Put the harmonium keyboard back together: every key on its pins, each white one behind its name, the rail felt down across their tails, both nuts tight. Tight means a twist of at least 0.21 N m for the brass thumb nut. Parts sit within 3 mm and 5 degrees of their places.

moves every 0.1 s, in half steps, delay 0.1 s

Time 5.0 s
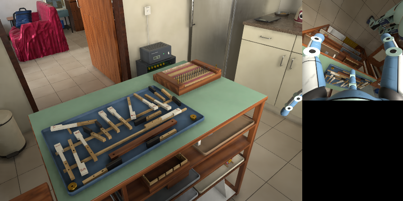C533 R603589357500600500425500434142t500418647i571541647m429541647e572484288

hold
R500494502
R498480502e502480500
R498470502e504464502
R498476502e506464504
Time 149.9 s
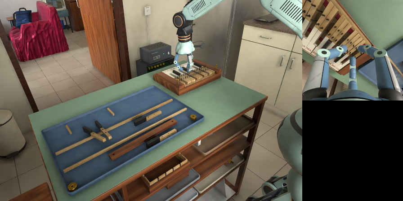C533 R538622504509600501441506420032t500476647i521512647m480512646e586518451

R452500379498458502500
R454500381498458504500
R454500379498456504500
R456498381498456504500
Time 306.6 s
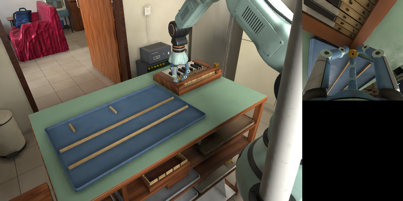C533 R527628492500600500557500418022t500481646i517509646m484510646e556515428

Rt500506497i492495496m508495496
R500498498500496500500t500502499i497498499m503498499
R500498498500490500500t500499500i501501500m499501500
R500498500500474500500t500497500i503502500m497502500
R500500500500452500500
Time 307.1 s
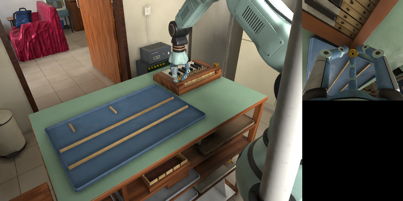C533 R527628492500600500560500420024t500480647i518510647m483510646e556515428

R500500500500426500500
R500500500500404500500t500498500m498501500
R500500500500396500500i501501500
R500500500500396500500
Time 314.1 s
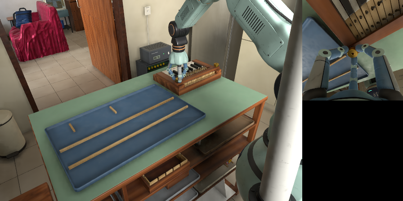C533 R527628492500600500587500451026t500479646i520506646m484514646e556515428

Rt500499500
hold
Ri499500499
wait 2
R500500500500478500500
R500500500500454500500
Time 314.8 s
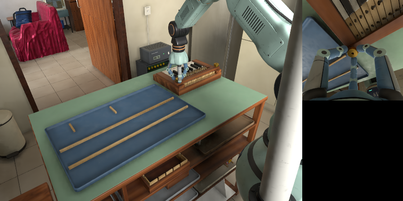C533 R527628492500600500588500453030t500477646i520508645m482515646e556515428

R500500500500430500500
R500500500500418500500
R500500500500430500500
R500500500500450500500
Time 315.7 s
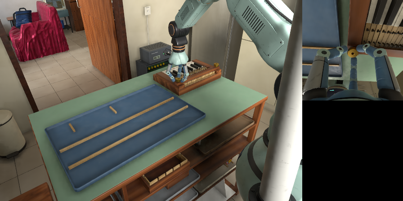C533 R527628492500600500598500518030t500477646i520508645m482515646e556514428

R500500500500506500500i496501501m502495501
R500500500500510500500t500499500i501502500m503497500
R500500500500524500500t500501500i498500500m500499500
R500500500500536500500t500508497i489494495m510494495
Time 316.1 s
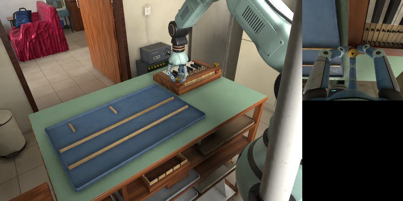C533 R527628492500600500599500514026t500479646i519510647m482511647e556514428

R500500500500538500500t500515493i481489490m517490490
R500500500500536500500t500513494i484491491m515491491
R500500500500532500500t500514494i482491490m515490491
R500498500500530500500t500513494
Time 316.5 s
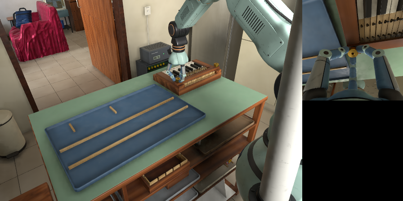C533 R527628492500600500599500488022t500481646i518508646m485511646e556515428

R500498500500528500500t500515493i479491489m516487490
R500498500500526500500t500517491i476491486m517484487
R500498500500524500500t500519490i473491484m519482485
R500498500500524500500m518481486
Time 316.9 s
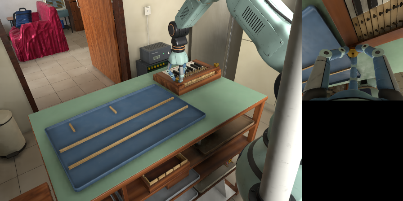C533 R527628492500600500595500468021t500482646i519506646m487512645e556515428

R502498500500524500500i472493485
R502498500500522500500i472494485m516479486
R502498502500520500500i471495484
R502498500500518500500i471496485m515477486
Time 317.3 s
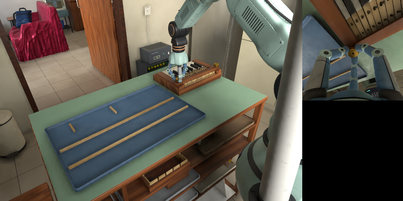C533 R527628492500600500588500452021t500482646i519504645m488514645e556515428

R500498498500516500500i473498486m516476485
R498498498500516500500i474500487m516475485
R498498498500514500500i473500487m515474485
R498498498500510500500t501519490i473501487m515473485
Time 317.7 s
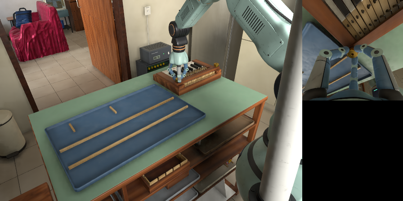C533 R527628492500600500581500442021t500482646i517503645m487514645e556515428

R498498496500508500500t501519490i473502487m514472485
R498498496500508500500t501519490m514471484
hold
Rt501519490i472504487m513469484
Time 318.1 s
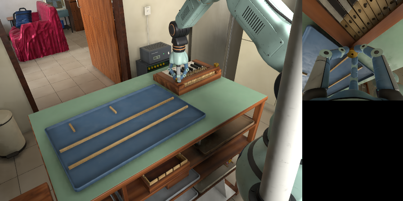C533 R528628492500600500578500437020t500482646i517503645m487514645e556515428

hold
hold
Rt500510495i486502494m511486492
Rt500501500i500499500m501500500
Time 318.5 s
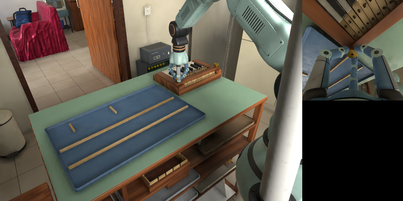C533 R528628492500600500578500437020t500481646i516504645m487514645e556515428

Rt500498500i502501500m498501500
Rt500496500i503502500m496501500
hold
hold
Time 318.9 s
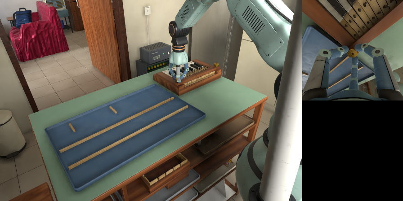C533 R527628492500600500577500437026t500479646i520504645m486516646e556515428

R500500500
hold
Ri499501500
Ri499500500
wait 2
R500484500t500495500i505506500m493501500
R500466500t500494501i507509501m492500501
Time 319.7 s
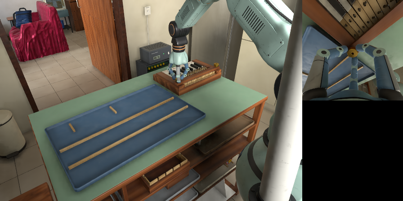C533 R527628492500600500577500437029t500477646i521506645m484516645e556515428

R500458500i505509501m492499501
R500454498t500497501i502505501
R502432494500498500500
R507408486500496500500t500499500
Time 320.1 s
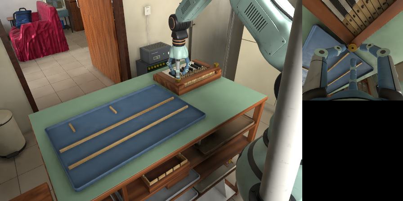C533 R527620492500600500577500437042t500471647i526514646m476515646e557510425

R516392469498494500500m499500500
R526396446498492500500
R537422418500490500500
R547448397500488500500
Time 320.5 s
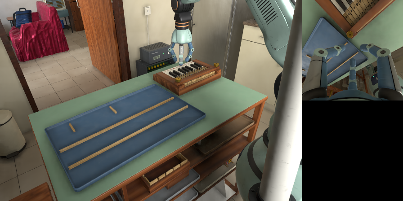C533 R530599485499600500580501440044t500470647i526515646m474515646e562497414

R554476385498488498500
R554494383498490498500
R551500389498492500500
R549500397498494500500
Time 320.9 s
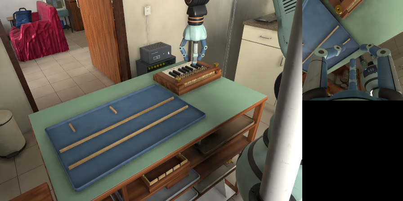C533 R541592461500600501585501447044t500470647i526515646m474515646e571482394

R539502418496496498500
R526502446496496498500
R512502475498498500500
hold
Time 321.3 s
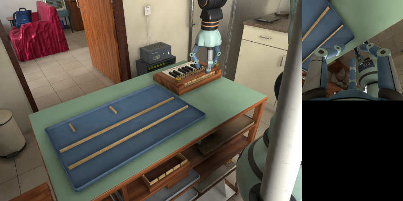C533 R549592444500600500587500450044t500470647i526515646m474515646e577476381

hold
hold
hold
hold
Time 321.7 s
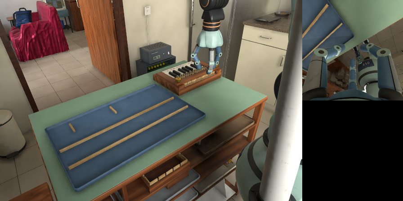C533 R550592443500600500587500450044t500470647i526515646m474515646e577476380

hold
hold
hold
hold
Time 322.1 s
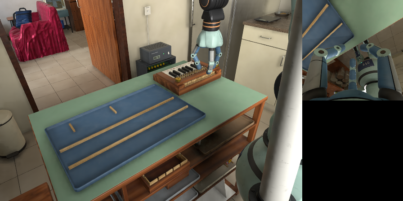C533 R550592443500600500587500450044t500470647i526515646m474515646e577476380

hold
hold
hold
hold
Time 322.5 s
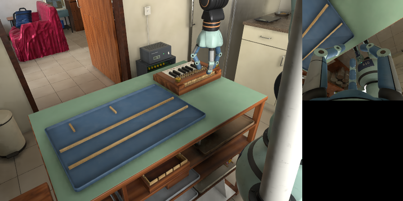C533 R550592443500600500587500450044t500470647i526515646m474515646e577476380

done
